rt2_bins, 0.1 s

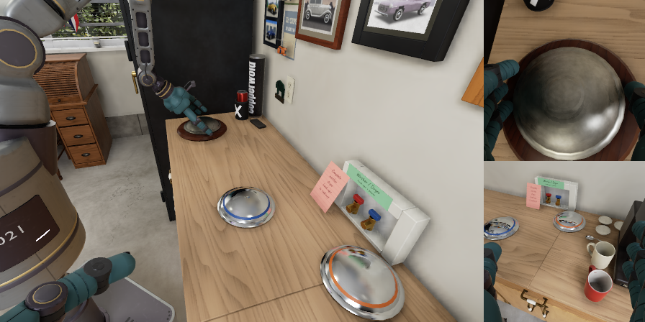R 703 -56 309, 40 84 -37, 91 -41 4, 202, tips 0 -119 232, 37 116 235, 0 116 235, -37 116 235. L 82 869 56, 36 56 -75, 76 -64 -11, 191, tips 0 114 232, 37 -82 237, 0 -106 234, -37 -103 233. Camera 831 -95 602, -39 73 -56, 88 47 1

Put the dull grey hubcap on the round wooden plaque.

0 128 128 128 128 128 128 0 128 128 128 128 128 128 128 128 128 128 128 128 128 128 128 128 128 128 31 128 143 124 128 128 128 128 118 126 128 114 127
